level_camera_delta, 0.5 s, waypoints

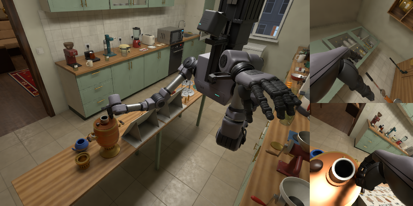R -299 784 983, 0 100 0, -48 0 88, 22, tips 15 29 124, 22 67 125, 5 66 124, -11 40 62, -27 38 56. L 272 249 327, 17 69 -70, 11 69 71, 96, tips 15 12 123, 26 -105 124, 5 -106 125, -16 -106 122, -40 -102 103. Base. Camera 1117, 2 55 83, 100 -4 0

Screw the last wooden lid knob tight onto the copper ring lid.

R501500500499400501495t500502500i500496500m500497501r500500504l500500503 L500500500 B500500500
